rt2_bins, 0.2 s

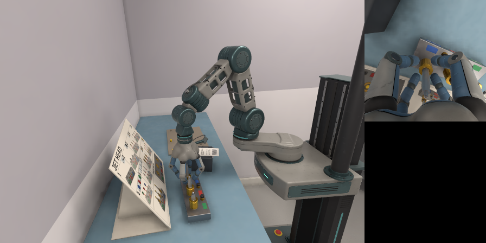R 497 72 68, 0 0 -100, 29 96 0, 42, tips 0 -30 157, 30 0 158, 0 31 157, -30 0 157. Base. Camera 521 764 568, -3 -94 -35, -100 5 -6

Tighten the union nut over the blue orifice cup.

0 128 128 128 128 128 128 197 128 131 128 124 128 128 128 125 128 131 128 128 128 128 128
